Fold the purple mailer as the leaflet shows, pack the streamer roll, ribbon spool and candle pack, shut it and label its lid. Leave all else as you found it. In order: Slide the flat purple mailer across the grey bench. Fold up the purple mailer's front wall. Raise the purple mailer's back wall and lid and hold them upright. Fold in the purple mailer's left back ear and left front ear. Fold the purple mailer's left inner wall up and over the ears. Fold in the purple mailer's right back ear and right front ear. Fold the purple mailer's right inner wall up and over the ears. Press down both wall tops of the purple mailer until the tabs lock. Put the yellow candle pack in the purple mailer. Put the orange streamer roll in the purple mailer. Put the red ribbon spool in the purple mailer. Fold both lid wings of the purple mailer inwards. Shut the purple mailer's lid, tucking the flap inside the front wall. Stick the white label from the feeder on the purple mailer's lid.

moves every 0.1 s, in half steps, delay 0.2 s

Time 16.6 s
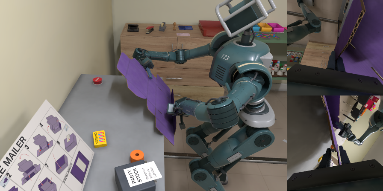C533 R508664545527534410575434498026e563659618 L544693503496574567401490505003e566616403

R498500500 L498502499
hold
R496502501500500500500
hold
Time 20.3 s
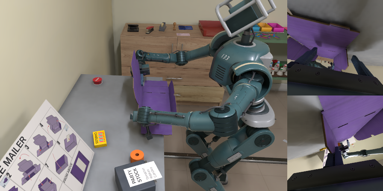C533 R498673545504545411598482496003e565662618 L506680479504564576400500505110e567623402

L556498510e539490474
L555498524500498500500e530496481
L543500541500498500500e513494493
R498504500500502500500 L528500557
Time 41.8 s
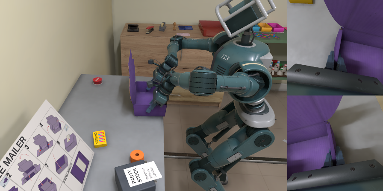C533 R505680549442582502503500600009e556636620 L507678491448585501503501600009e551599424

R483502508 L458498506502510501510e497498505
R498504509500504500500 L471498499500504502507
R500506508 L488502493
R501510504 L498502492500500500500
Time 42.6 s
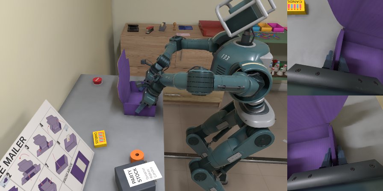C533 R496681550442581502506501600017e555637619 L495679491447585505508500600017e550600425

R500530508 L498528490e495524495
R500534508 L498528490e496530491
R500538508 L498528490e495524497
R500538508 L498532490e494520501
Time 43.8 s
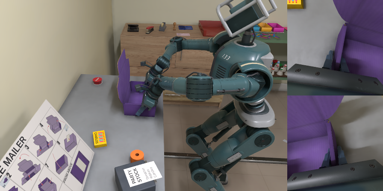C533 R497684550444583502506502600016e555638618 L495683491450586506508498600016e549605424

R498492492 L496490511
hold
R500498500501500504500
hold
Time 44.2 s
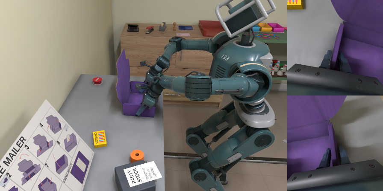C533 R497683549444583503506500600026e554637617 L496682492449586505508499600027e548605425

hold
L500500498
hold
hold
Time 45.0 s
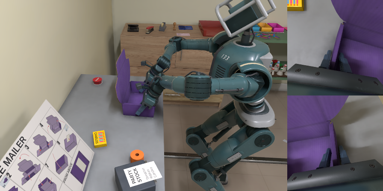C533 R497682549445583504506499600027e553635616 L496681492449586503507501600027e548603427

R514454499506506445500 L504436501484502459473
R514454499506506445500 L505462503490502474500
R514458497505506450473e477458446 L505490505
R510472491501504469500e487460464 L503504505e497502505
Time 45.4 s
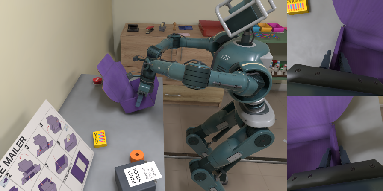C533 R499673549477597509510494599027e549629609 L496668492474596493509509599023e547597433

R507488484e494474481 L504510509498498500500e495498514
R506498482e497482488 L503514514
R507502478e494488481 L502516516
R507508478e493496479 L502518516
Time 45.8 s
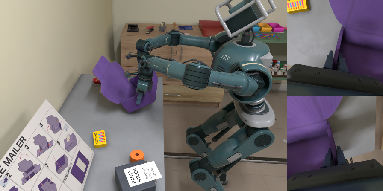C533 R501668550501600509512491599011e546622603 L496667491480598495510507599014e547597432

R505514478e493496477 L502520516
R505516478e493498477 L502520516
R505516478e493504477 L502522516
R503520479 L502522516
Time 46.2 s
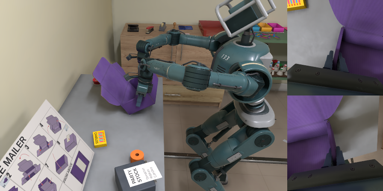C533 R501669550501600507512493599009e547622604 L496670491480598497511505599014e547599431

R503520479
hold
R505508478
L503522514
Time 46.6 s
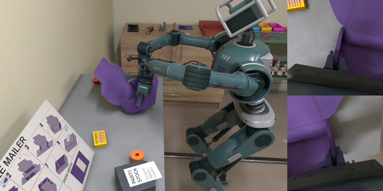C533 R501672550499600506512494599010e547623605 L496670492478597496510506599012e547599432

R505506476
L503522514492496500500
R503508479507496503500 L503520512495496505500
R502510483503496514500 L505518511499496515500
R498512490500494525500 L504514507506498525500
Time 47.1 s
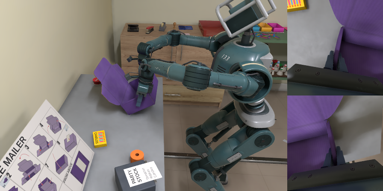C533 R501673550498600506512494599011e547624605 L496670492477597497510506599011e547599431

R497512497497494531500 L503510505509498531500
R495516497498494537500 L503512503505496538500
R493520497499492541500 L503518503501494541500
R493522497501492539500 L502522501503496538500
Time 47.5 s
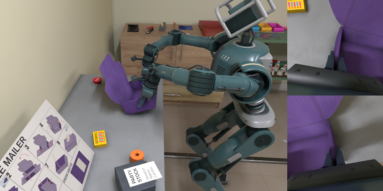C533 R500675550477597503510499599009e550624612 L497672492459591504509500600009e550599425

R493522496502494536500 L500524502502496536500e490518502
R493520496501494531500 L500522502503496530500
R495518497500494525500 L499516504502496524510
L499510502501498514500
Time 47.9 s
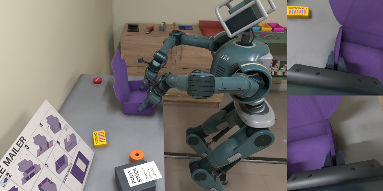C533 R497679550451587504507499600009e552627617 L497677492435576504506500600009e550602424

R503504495499496504500 L498504500500498502513
L497502495496498484500
L493500496493496471504
L486500495491494469500
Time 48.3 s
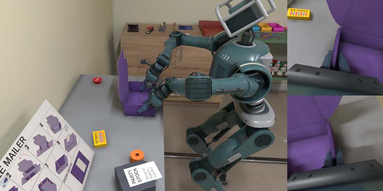C533 R497680550444583503505499600009e553628618 L497679492430572503504500600022e549605425

L479502497490492474500
L465508498489492486500
L456510498487492497500
L470508497
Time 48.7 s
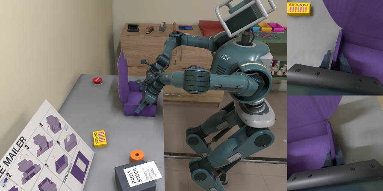C533 R497680550444583503505500600009e553628618 L493679491446584494500507600027e547601429

hold
hold
hold
R500504502 L501502496500498500500
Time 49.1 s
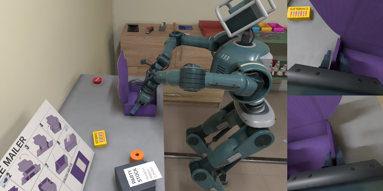C533 R497680550444583503505499600009e553628618 L488680491447584489498511599027e544602434

R501504506500500502510 L502504491
R501506512507504504500 L502504491498498500500
R498506517514508505515 L502504491
R497506515515510503500 L500504492
R498506511513508501500 L500506492
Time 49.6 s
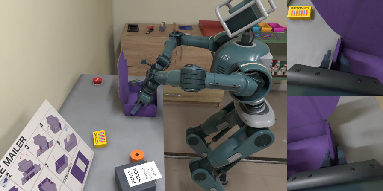C533 R497681551444583506506497600019e553628617 L489680491447584489497511599027e545602434

R499512513508506500500 L500510490
R499518513 L500516490
R497524513 L499522488
R497526515 L499528486
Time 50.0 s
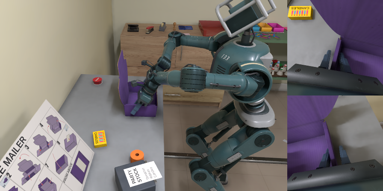C533 R497681551443581514510490599027e551628614 L489680490446584490497511599028e545602433

R498528517 L499530486e497506503
R498532517 L498532484
R498538517 L498536484
R496540519 L498540482
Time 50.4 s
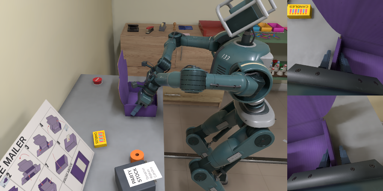C533 R497682551442581513510491599027e551629614 L489682490446584490497510599028e544603433

R496540519
L498538482
hold
hold
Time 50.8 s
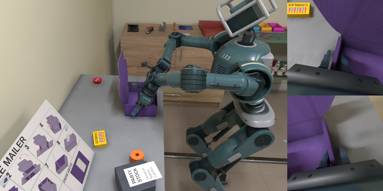C533 R497683551443581513511491599027e551629614 L489682490447584491497509600028e544603434

L497512488499502502492
L501494494505504503472
L501488498507506504500
L500492500507506504500
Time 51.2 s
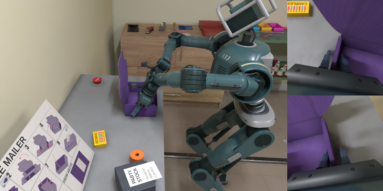C533 R497684551444582513511491599027e551629614 L489682491449585492498509600027e545603433

L499498502507506503500
R496534517507504503500 L500502502505506503500
L500500498503504503500
L498500492500502502509
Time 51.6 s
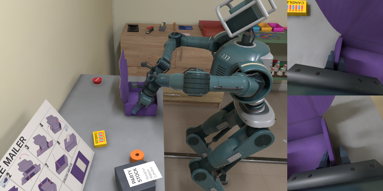C533 R497684552444582513510491599027e551629615 L490681491448585500502501600009e547603429

R494534518 L499500488492498502500
L499504486488494503500
L497510488490494502500
L497514488
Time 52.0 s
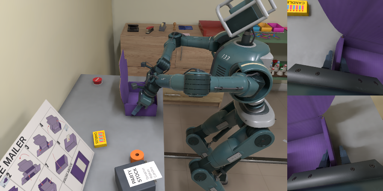C533 R497684552445582513510491599027e551629615 L490681490447585499502503600019e547603428

L497516488496498501500
L497522488
L497526486
L497530486
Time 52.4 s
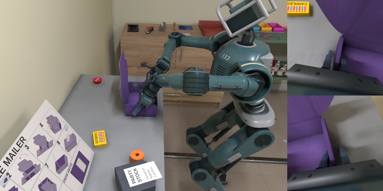C533 R497684552445582513510491599027e551629614 L490682490447584495500506600019e546603430

L496534484
L496536482
L496536482
hold
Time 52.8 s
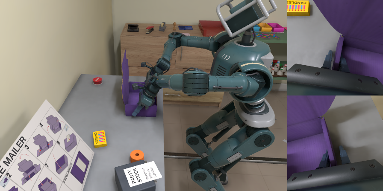C533 R497684552445583513510491599027e551629614 L490682490447585496500505600019e546604430

hold
R496522511503502505503 L495522489497498503509
R497510503499500504500 L497510495499500502500e500496502
R499500496497498505500 L496498501499502504500
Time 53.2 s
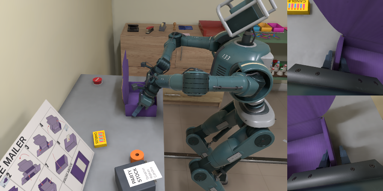C533 R497684552445583513510491599027e551629614 L491683490448585496500505600019e546604430

R500490490496496507500 L497490507502504508500
R500490490496496507500 L500490508
L499494504
hold
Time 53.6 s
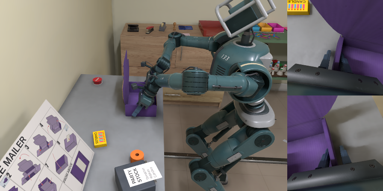C533 R498683551445583510509493599030e552629615 L491682490448585496501505600028e546603430

L500500500500500500500
hold
hold
R500482500501500477500 L516474500497496480500
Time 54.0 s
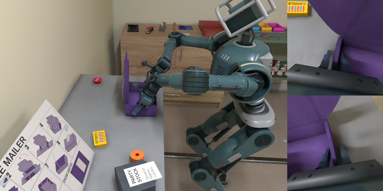C533 R498682550443582509508494600030e552629615 L490681490447585497501505600028e547602430

R502464500504498454500 L533446501493494463500
R503454497502498448500 L538432504493494454500
R503456495502498446500 L538438504494494456472
R501454496502498446500 L526462506496498472500
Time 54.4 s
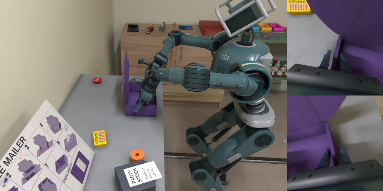C533 R498678550457590510507492599030e550625613 L494675490459591494499507600028e547598431

R503456495503498450470 L510490506
R505476495501498469500 L503504503
R503496495 L501506504
R501506498 L501510504
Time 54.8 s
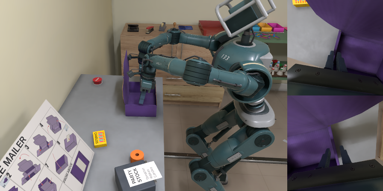C533 R498668549496599510502490599030e546619602 L499666492479597490499510599006e547595433

R501506496 L500516502
R501510496 L500518500
R501516498 L500518500
R500518500 L500522500
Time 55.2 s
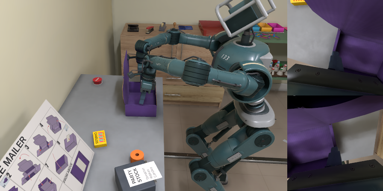C533 R499668548500599510501490599000e546619601 L500668492479597490499510599000e547596434

R498520500 L500526498
R498528500 L500526498
R499534502
R499534502
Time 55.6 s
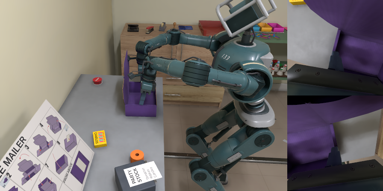C533 R499669548499599510501490599000e546620600 L500669493478597490499510599000e546596434

hold
hold
R499496502 L499486496e506486501
R502462510500502500540 L498454490501498496540e517474492
R523450546499512515540 L491452455502496501540e526484463
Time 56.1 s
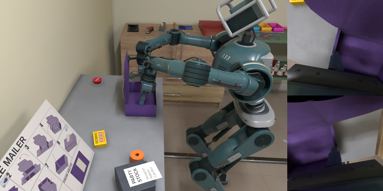C533 R499669548499599510501490599000e546620600 L500669493477597490499510599000e546596434

R547462586498520527540 L491476416503492503540e534502435
R554478609498524533540 L486496394505490503540e540512425
R557482614496526536540 L482500387505490503540e546516426
R562480615496526538540 L476500387503490503540e543520437
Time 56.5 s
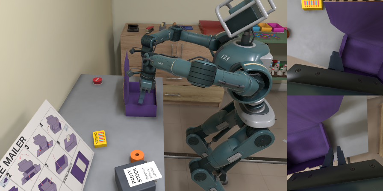C533 R504661557490599511510490599017e551617613 L498662483478597490496509599000e552594427

R561478613498526537540 L462502392503488503540e532522453
R541486577498518525540 L440508409503488503540e510520479
R516496531500508508533 L418512429503488503540e483520508
L398516452503488503540e461520534
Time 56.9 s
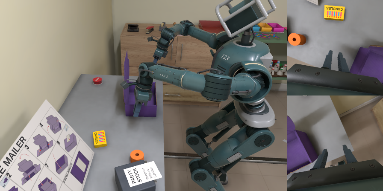C533 R517657582465593513530498595053e572617640 L492662458477597492488505599023e561598413

L391516474503488503540e445522556
R500500500500500500500 L396514487503490503540e442526567
L404514492503492503540e445534572
L419512496501494504540e451532573
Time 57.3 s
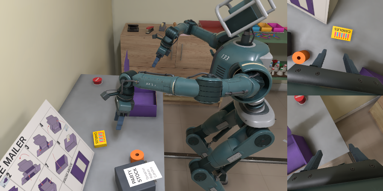C533 R519656586462591514533500594086e577617643 L472665446476597492478502598059e553603419

L455508500501496504533
hold
hold
hold
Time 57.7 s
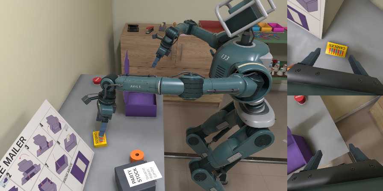C533 R519656586462591514533500594086e577617643 L455667445474596493474500596095e543609432

hold
L493534506500502500500
L488568509500504500500
L491578506
